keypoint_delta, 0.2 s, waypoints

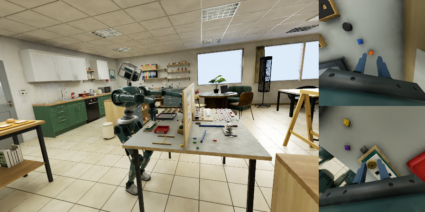R -91 434 1494, 0 100 0, 71 0 -70, 31. L 305 441 1849, 0 100 0, 73 0 -69, 30. Base. Camera 492, -1 19 98, 100 7 0

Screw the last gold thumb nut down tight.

R500500500513500490488500510 L500500500 B500500500
